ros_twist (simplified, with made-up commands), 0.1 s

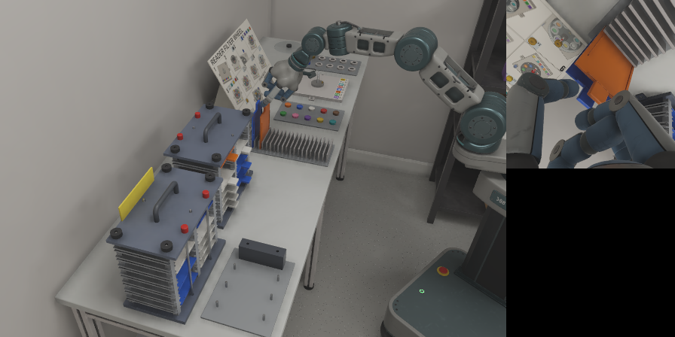R 398 -737 182, 28 -47 -84, 86 52 0, 42, tips 0 -33 158, -12 0 137, 0 29 158, 23 0 98. Base. Camera 1333 257 951, -52 -59 -62, -75 66 1

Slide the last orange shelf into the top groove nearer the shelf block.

twist: {linear: {x: -0.007, y: 0.003, z: -0.025}, angular: {x: 0.00, y: 0.00, z: 0.00}}
gripper: {position: 0.043}
thumb: {thumb_x: 0.000, thumb_y: 0.000, thumb_z: 0.000}
index: {index_x: 0.000, index_y: 0.000, index_z: 0.000}
middle: {middle_x: 0.000, middle_y: 0.000, middle_z: 0.000}
ring: {ring_x: 0.000, ring_y: 0.000, ring_z: 0.000}
cmd_vel: {linear: {x: 0.000, y: 0.000}, angular: {z: 0.00}}
